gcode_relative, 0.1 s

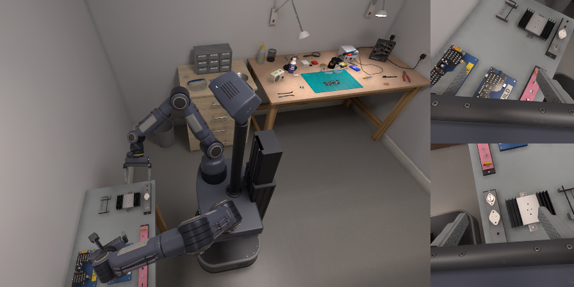R 471 -92 146, 12 67 -73, 99 -15 3, 110. L 558 231 195, 30 -61 -73, -90 -43 -1, 110. Base. Camera 179 595 1150, -11 -65 -75, -98 18 0

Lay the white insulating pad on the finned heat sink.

T1 G91 G1 X5.8 Y-6.1 Z-8.9 A0.3 B0.2 C-0.5 S110.0
T2 G91 G1 X14.0 Y-21.7 Z-8.3 A-0.3 B0.0 C-1.6 S110.0
